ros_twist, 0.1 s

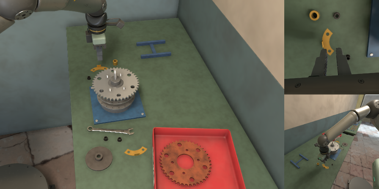R 540 209 81, 0 0 -100, 0 -100 0, 16. Camera 487 -669 777, 18 66 -73, 97 -22 4

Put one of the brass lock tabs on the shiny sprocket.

twist: {linear: {x: -0.011, y: 0.063, z: -0.102}, angular: {x: 0.00, y: 0.00, z: 0.00}}
gripper: {position: 0.016}
